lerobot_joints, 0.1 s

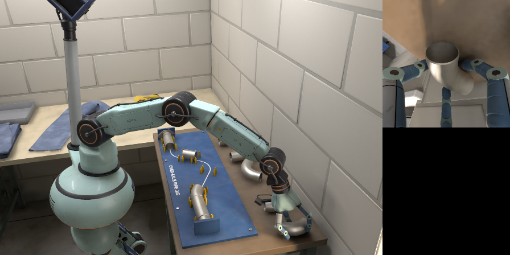R joints 49 60 55 0 40 -60, 461 -592 16, 17 -33 -93, 97 22 10, 64, tips 0 -40 147, 35 20 146, -34 20 146. Torso joints 283. Base. Camera -200 -1234 861, 38 80 -46, 90 -44 -4
{"j1.pos": 49.2, "j2.pos": 59.6, "j3.pos": 54.9, "j4.pos": 0.4, "j5.pos": 39.6, "j6.pos": -60.1, "grip.pos": 45, "thumb_x.pos": 0.0, "thumb_y.pos": -39.9, "thumb_z.pos": 146.5, "index_x.pos": 34.5, "index_y.pos": 20.2, "index_z.pos": 146.3, "middle_x.pos": -34.3, "middle_y.pos": 20.1, "middle_z.pos": 146.3, "t1.pos": 283.3, "forward.pos": 0.0, "left.pos": 0.0, "turn_left.pos": 0.0}

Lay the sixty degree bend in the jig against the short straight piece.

{"j1.pos": 49.3, "j2.pos": 59.6, "j3.pos": 54.8, "j4.pos": 0.4, "j5.pos": 39.6, "j6.pos": -60.1, "grip.pos": 41, "thumb_x.pos": 0.0, "thumb_y.pos": -34.0, "thumb_z.pos": 146.5, "index_x.pos": 29.5, "index_y.pos": 17.2, "index_z.pos": 146.3, "middle_x.pos": -29.3, "middle_y.pos": 17.1, "middle_z.pos": 146.3, "t1.pos": 283.3, "forward.pos": 0.0, "left.pos": 0.0, "turn_left.pos": 0.0}
